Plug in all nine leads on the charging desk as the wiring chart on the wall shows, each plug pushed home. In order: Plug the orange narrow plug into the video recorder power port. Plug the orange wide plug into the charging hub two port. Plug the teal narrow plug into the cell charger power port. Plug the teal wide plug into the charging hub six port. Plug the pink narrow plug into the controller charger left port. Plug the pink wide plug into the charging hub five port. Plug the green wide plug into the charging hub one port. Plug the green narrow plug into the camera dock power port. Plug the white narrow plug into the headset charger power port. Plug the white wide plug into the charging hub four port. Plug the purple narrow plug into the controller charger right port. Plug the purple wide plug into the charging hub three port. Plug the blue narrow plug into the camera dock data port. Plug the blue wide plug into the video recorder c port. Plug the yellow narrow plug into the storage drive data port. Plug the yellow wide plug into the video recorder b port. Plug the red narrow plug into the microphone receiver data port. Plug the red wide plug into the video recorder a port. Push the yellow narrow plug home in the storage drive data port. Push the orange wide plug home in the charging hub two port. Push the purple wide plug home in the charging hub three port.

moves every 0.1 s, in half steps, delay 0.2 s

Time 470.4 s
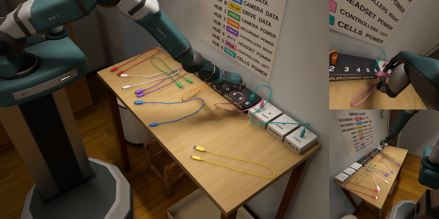C543 R554697481519598509598482496005t517533606i518560609m506545563e456587469

R506492501474474505500
R508490502474474505500
R509490504474472505500
R511492506474472505500
R513494507475472503500
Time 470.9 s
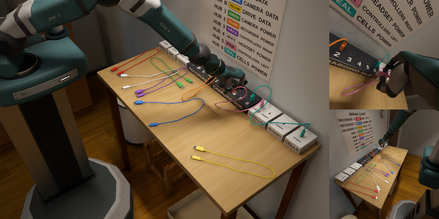C543 R556695481514598489596489524005t517533606i518560609m506545563e456587470

R515494507477472503500
R520496512477472501500
R534500524478470497500
R546508532479472493500
R551530538485476493500t501505498i502493496
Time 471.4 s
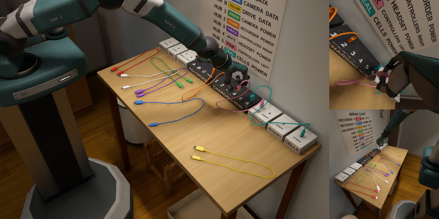C543 R562694483518594472586499550005t517533606i518560609m506545563e458592472

R548550535491484494500t501506497i502492496
R534554524495492497500t501507497i502491496
R517544514498496498500t501509496i501490495
R507524508
Rt501507497i501492496
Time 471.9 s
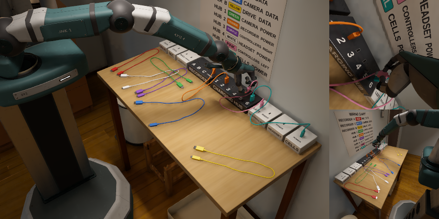C543 R572705490525591466579501562005t518533606i519560609m506545563e461614476

Rt500504498i501495497
hold
R500502500502502500500
R498508502507508504500m500500501
R498514502511514504500i501495498
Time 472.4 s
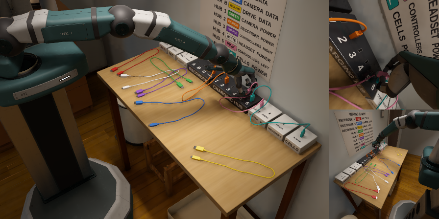C543 R572706491526591467579500561005t518533606i518560609m506545563e461616476

R498514502509510504500t500503499
R500510502m500499501
R498508502m500499502
R496510501i501496498
R495508503
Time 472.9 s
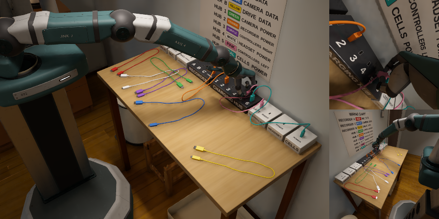C543 R572709492521593471583499556005t517532606i518560609m506544564e461619476

R495508505t501504498i501495497
R495506505m500500499
R493506505t501505498i501494497
R492506507500498500500i501493497m500501498
R492508509t501506498i501492497
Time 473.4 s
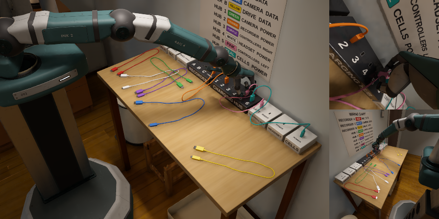C543 R571709493521593471583498556005t517533606i518561608m506544564e461618476

R492508509i501492496
R492508509500498502500t501506497
R495508505
R496506501
hold
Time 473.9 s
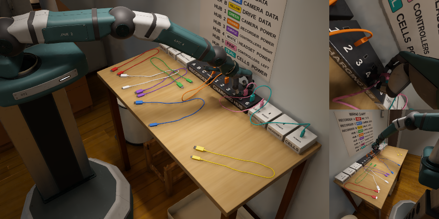C543 R570710495522593471582498557005t517533606i518560608m506545563e461617477

hold
hold
hold
R498504502t501508497i502491496
Rt501510495i502488494
R496508501t501511495
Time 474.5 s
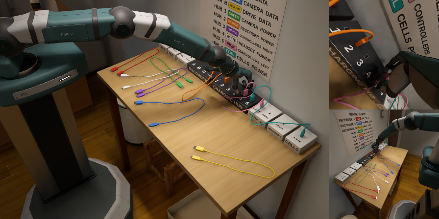C543 R570710495522593471582498557005t517533606i518560608m506545563e461617477

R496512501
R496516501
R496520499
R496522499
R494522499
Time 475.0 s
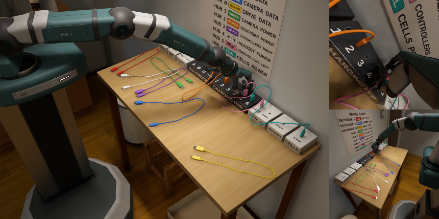C543 R570711495522593471582498557005t516533606i518560609m506545562e460618478

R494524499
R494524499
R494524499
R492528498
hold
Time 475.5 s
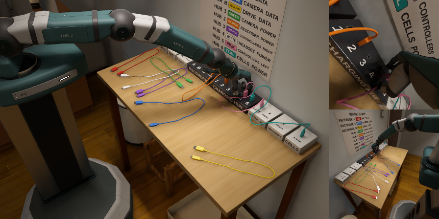C543 R570713495523593471582498557005t516533606i518560609m506545562e460620478

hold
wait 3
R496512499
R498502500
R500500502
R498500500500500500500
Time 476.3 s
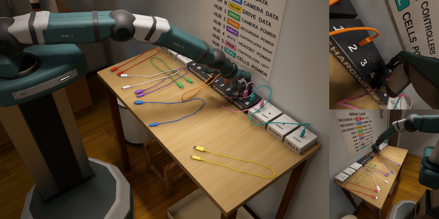C543 R570713495522593471582499557005t516533607i518560609m506546562e460620478

R498500500
Rt502510495
Rt502508496i502491495
R498500502t501503499i501497499
R495498505t500499500i500501500
R492494510500498500500t500496501i500503500
R491486514t500494501i499507500
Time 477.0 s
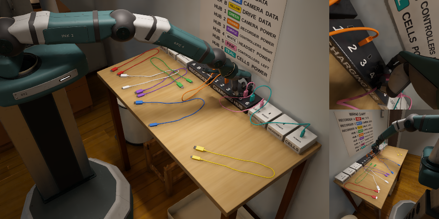C543 R570713495522593471582499558005t517533607i518560609m506545563e460619478

R493474513500498500500t500495501i499507499m500499505
R494460511t500497499m500498507
R494444509t501499499i500502499m500498508
R491434502m500500506
R471432483503506503500
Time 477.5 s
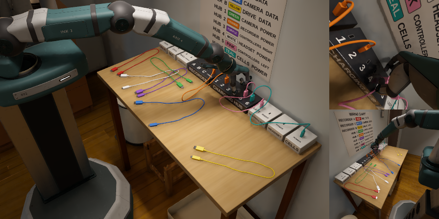C543 R567706498522593472581498559013t517527607i517567608m506543568e460609479

R446440464507514504500m500501502
R427462451511518506500i500499500
R417488449511520506500m500500501
R412508464511518506500
R408520490511514506500
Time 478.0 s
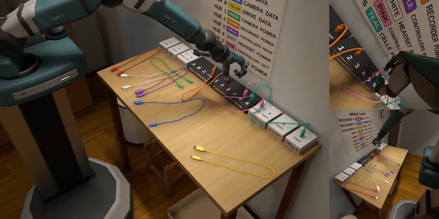C543 R555692492518595475586497551013t517527606i518567608m506544573e454584475

R411524524511508506500
R420526548509502506500
R427526562509498506500
R430526569509498506500
R429524573509498506500
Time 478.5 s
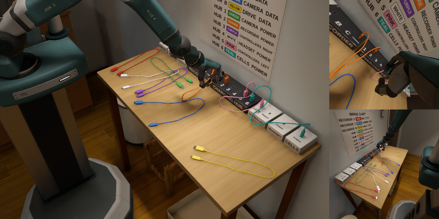C543 R532697496512598483590497543013t517527606i518567608m506544574e449575479

R429524573509496506500
R431526573509496508500
R431528571509496508500
R437536566509496506500
R445546558509498506500
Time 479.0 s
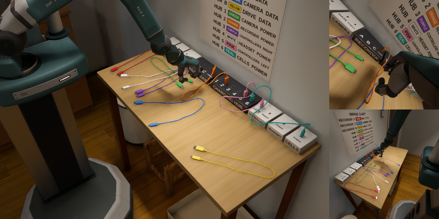C543 R513704514506599492589498546013t517527606i518567608m506544574e446575489

R466552536507502506500
R486546515505504505500
R497528503503504503500
R500510502
hold
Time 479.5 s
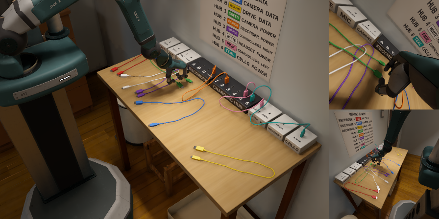C543 R504716524502600497589500545013t517527606i518567608m506544574e448582495

hold
R511514504
R521526509502502502500
R517528506
R508522502
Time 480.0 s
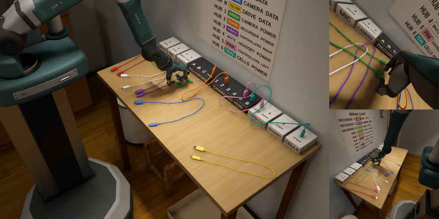C543 R505718525502600498590500544013t517527606i518567608m506544574e449586496

R502516500
R500512500
hold
R498502500500500500500
Ri500501501
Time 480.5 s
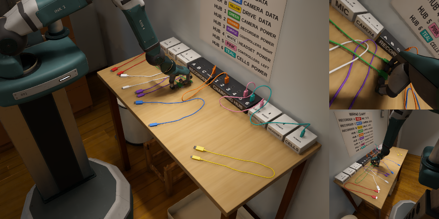C543 R507723526501600498590500543013t517527606i518566607m506544574e450589496

hold
Rt500505500i500496501
R498504500
Ri500496500
R498506498i500495500
Rt500502500
Rt500497500i500500501
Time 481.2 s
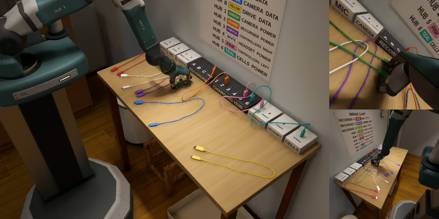C543 R507723526501600498590500543006t517532606i518562607m506544574e450590496

Rt500500499i500499499
Rt500502498i500497498m500500497
Rt501504498i501496498
Rm500500497
Rt501504499i501495499m500500497
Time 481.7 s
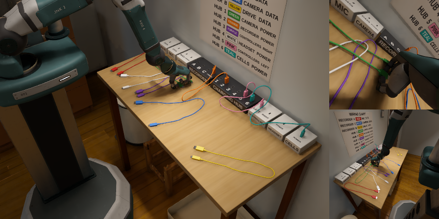C543 R507723526501600498590500543005t518532605i518561606m506544572e450590496

Rt500503499m500500497
Rm500500497
Rt500505499i501493498m500500497
R496498499t500506498i501491497m500500497
R495494497t500507498m500500497
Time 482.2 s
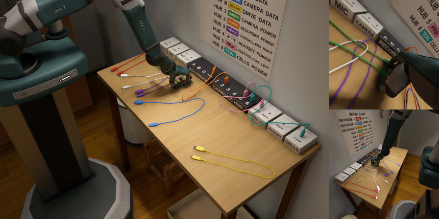C543 R507723526501600498590499543004t518533605i518561607m506544567e450590496

R488492491497494497500t500508497i502490496m500500497
R479492483491486494500t500509497i502490495m500501498
R469494473486480491500m500501498
R461496465482476490500
R460500467482476490500
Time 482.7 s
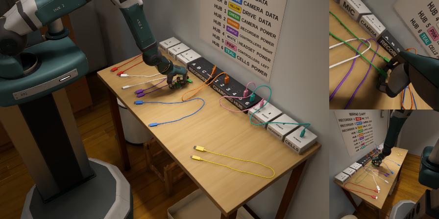C543 R503722522506600492586499551004t518533606i518560608m506545563e449586496

R464504470484478490500
R474508478489484494500
R485510486493492496500
R493508492496496499500
hold
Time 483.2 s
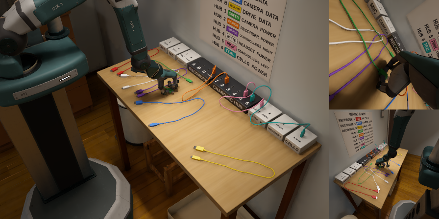C543 R496722515515597482576500565004t518533606i518560608m506545562e449585495

hold
R498502498t500506497i502492496
R498498498t500502499i501497499
Rt500499500i500501500
R500496500t500497501i499503500
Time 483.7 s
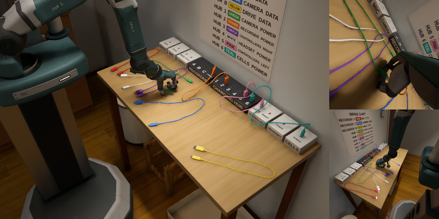C543 R495722515515597482575500566004t518533606i519560608m506545562e449584494

R500488500t500495500i499505499
R498476500t499492500i499509499m500499505
R490462492t499494501i499507500m500499506
R479454483t499497500i499503500m500500506
R485468486m500500506
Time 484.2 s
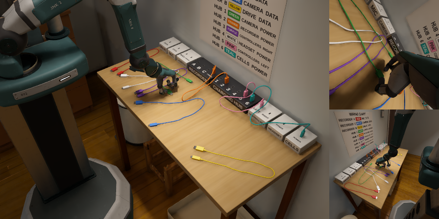C543 R494717514515597482576500565016t518525606i517569608m506544566e447580493

R493490494500500500500m500500506
hold
hold
hold
hold
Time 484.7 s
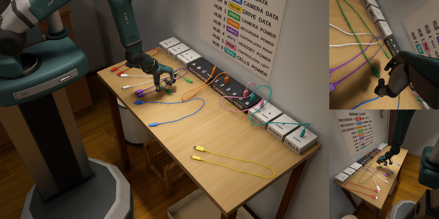C543 R492713512516597481576500565017t517525606i517569608m506544574e445576492

hold
R500500498
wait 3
R500500500506512510500t500501500i500498500
R502500500513524517500t500504499i501496499m500500498
R504500501514530519500t500502500i500498500m500499500
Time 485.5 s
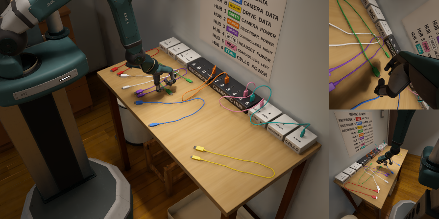C543 R492714512512598482578501563016t517525606i517569608m506544574e445575492

R504500501514530521500t500505499i500496499m500500498
R502500500512530521500t500500501i500501501m500500501
R502500500512530519500i500501500m500500501
R502500500512532519500
R504500501510532519500t500499500
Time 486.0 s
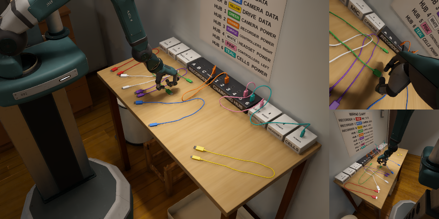C543 R492714513491599494591511539012t517528606i517566608m506543573e446575491

R502500500510532519500
R502500500508532518500
R502502500508532518500
R502502500508532518500
R502500500506534518500
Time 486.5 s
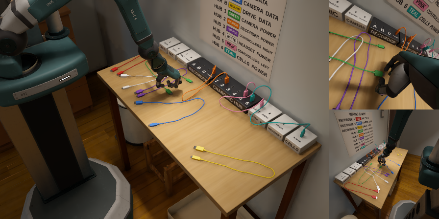C543 R492714514474596508596525512013t517527606i517567607m506543574e446575490

R502500500506534518500
R502500500504534517500
R502500500504534517500
R502500500502534517500
R502500500503534515500
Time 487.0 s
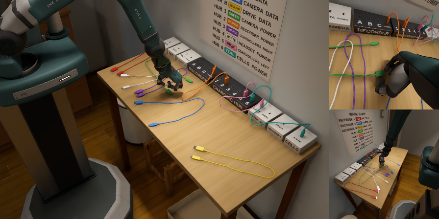C543 R492714515463590524590541484013t517527606i517567607m506543574e447577490

R502500500503534515500
R502500500501534516500
R502502500501536516500
R502500500499536516500
R502500500499534516500
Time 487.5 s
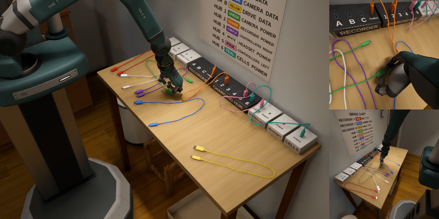C543 R492714516460584538573553458013t517527606i517567607m506543574e448579490

R502500502497534514500
R502500502497536514500
R500500502495536515500
R502500502495534515500
R502500502493534513500
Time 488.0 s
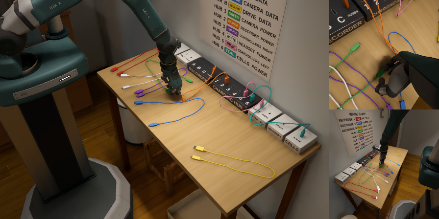C543 R493714517463580548547560436013t517527606i517567607m506543574e449581490

R502500502493534513500
R501500504491534512500
R501500504491536514500
R502500502489536514500
R502500502487534512500
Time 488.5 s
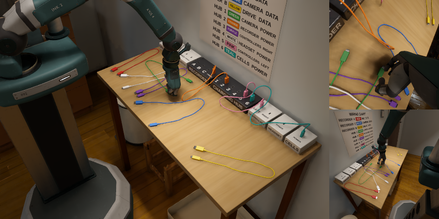C543 R494714518470580553516559421013t517527606i517567607m506543574e450585492

R502500502487534512500
R501500504485534511500
R501500504485534511500
R502500502483532511500
R502500502483532511500
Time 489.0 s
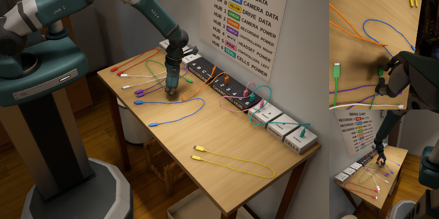C543 R494714518479583551483548414013t517527606i517567607m506543574e451590494

R501500504481532510500
R503500505482532508500
R503500503480532508500
R502502502480530508500
R502502502478530508500
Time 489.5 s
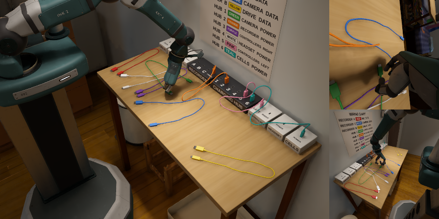C543 R495714519485590541454531417013t517527606i517567607m506543574e453597496

R503502503476530507500
R503500503476530507500
R501500504476528507500
R501502504474528507500
R502502502476526505500
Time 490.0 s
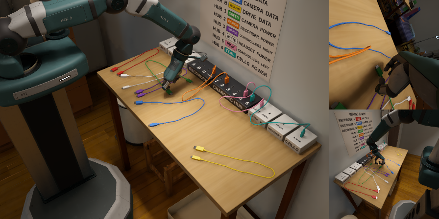C543 R496715519488596524431510429013t517527606i517567607m506543574e453609499

R502502500485516503500
hold
hold
hold
R487516493497506497500
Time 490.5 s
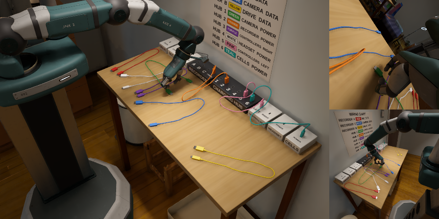C543 R496715519488598514422500437013t517527606i517567607m506543574e453617500

R476530489493512494500
R480532489495508495500
R491526496498504498500
R497520497
R498512500
